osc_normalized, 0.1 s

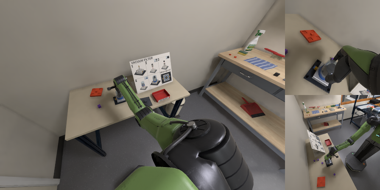R 688 -243 942, 0 0 -100, 97 -22 0, 36, tips 16 12 124, 14 80 126, 6 44 70, -10 41 62. Head -38 48. Camera 112 -49 1544, 53 -41 -74, -62 -79 0

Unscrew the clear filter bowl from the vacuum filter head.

[0.000, 0.000, 0.000, 0.000, 0.000, 0.000, 0.63, -0.013, 0.030, -0.006, 0.006, -0.035, -0.006, 0.000, 0.000, 0.000, 0.000, 0.000, 0.000, 0.000, 0.000]
